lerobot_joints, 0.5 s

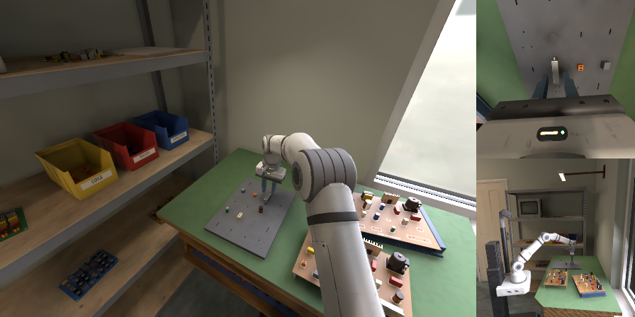R joints -22 47 69 0 65 34, 680 250 75, 0 0 -100, 21 98 0, 30. Torso joints 407. Base. Camera 9 177 659, 80 25 -54, 30 -96 0
{"j1.pos": -22.0, "j2.pos": 46.7, "j3.pos": 68.7, "j4.pos": -0.2, "j5.pos": 64.5, "j6.pos": 34.2, "grip.pos": 27, "t1.pos": 406.5, "forward.pos": 0.0, "left.pos": 0.0, "turn_left.pos": 0.0}

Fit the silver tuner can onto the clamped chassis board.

{"j1.pos": -22.1, "j2.pos": 47.2, "j3.pos": 69.0, "j4.pos": 0.0, "j5.pos": 63.6, "j6.pos": 34.2, "grip.pos": 27, "t1.pos": 406.5, "forward.pos": 0.0, "left.pos": 0.0, "turn_left.pos": 0.0}
